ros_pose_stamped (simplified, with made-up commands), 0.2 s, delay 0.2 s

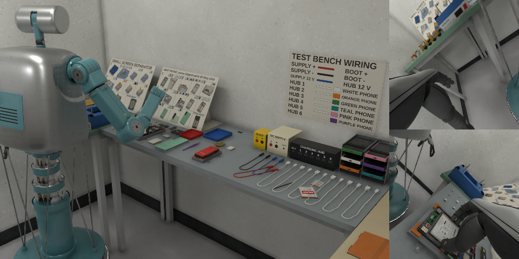R 401 -275 835, 2 -1 -100, 28 96 0, 47, tips 15 16 124, 21 78 125, 4 78 125. L 80 305 720, 0 0 -100, -100 -1 0, 96, tips 15 12 123, 21 -106 124, 4 -106 125. Base. Camera -1157 -1361 1543, 83 42 -36, 45 -89 -1
right_pose: {position: {x: 0.4006, y: -0.2748, z: 0.8346}, orientation: {x: 0.142, y: 0.990, z: -0.004, w: 0.013}}
right_gripper: {position: 0.0473}
right_thumb: {thumb_x: 0.0153, thumb_y: 0.0156, thumb_z: 0.1244}
right_index: {index_x: 0.0209, index_y: 0.0779, index_z: 0.1252}
right_middle: {middle_x: 0.0041, middle_y: 0.0779, middle_z: 0.1255}
left_pose: {position: {x: 0.0802, y: 0.3055, z: 0.7203}, orientation: {x: 0.710, y: -0.704, z: -0.001, w: 0.000}}
left_gripper: {position: 0.0960}
left_thumb: {thumb_x: 0.0152, thumb_y: 0.0120, thumb_z: 0.1231}
left_index: {index_x: 0.0212, index_y: -0.1057, index_z: 0.1242}
left_middle: {middle_x: 0.0041, middle_y: -0.1062, middle_z: 0.1253}
base: {forward: 0.0000, left: 0.0000, turn_left: 0.000}

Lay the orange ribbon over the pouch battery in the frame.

right_pose: {position: {x: 0.4006, y: -0.2747, z: 0.8533}, orientation: {x: 0.142, y: 0.990, z: -0.004, w: 0.012}}
right_gripper: {position: 0.0478}
right_thumb: {thumb_x: 0.0155, thumb_y: 0.0153, thumb_z: 0.1244}
right_index: {index_x: 0.0209, index_y: 0.0781, index_z: 0.1252}
right_middle: {middle_x: 0.0042, middle_y: 0.0774, middle_z: 0.1254}
